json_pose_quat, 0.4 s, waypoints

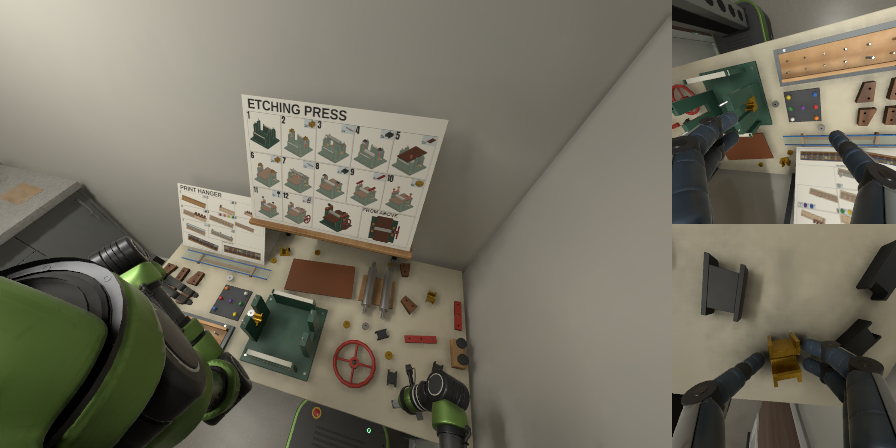R 236 -191 882, 6 -16 -99, 37 -91 17, 40, tips 0 -29 145, 12 28 147, -12 28 147. L 295 546 1155, 8 -24 -97, 28 94 -21, 99, tips 0 59 145, 12 -57 147, -12 -57 147. Base. Camera 105 22 1835, 62 17 -77, 26 -97 0
{"right": {"position": [0.236, -0.191, 0.882], "rotation": [0.085, 0.978, 0.191, 0.016], "gripper": 0.040, "thumb": [0.000, -0.029, 0.145], "index": [0.012, 0.028, 0.147], "middle": [-0.012, 0.028, 0.147]}, "left": {"position": [0.295, 0.546, 1.155], "rotation": [0.056, 0.136, 0.982, -0.115], "gripper": 0.099, "thumb": [0.000, 0.059, 0.145], "index": [0.012, -0.057, 0.147], "middle": [-0.012, -0.057, 0.147]}, "base": [0.000, 0.000, 0.000]}

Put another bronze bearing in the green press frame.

{"right": {"position": [0.236, -0.192, 0.880], "rotation": [0.086, 0.978, 0.191, 0.015], "gripper": 0.011, "thumb": [0.000, -0.014, 0.142], "index": [0.012, 0.015, 0.144], "middle": [-0.012, 0.014, 0.144]}, "left": {"position": [0.295, 0.546, 1.156], "gripper": 0.100, "index": [0.012, -0.058, 0.146], "middle": [-0.012, -0.058, 0.146]}}
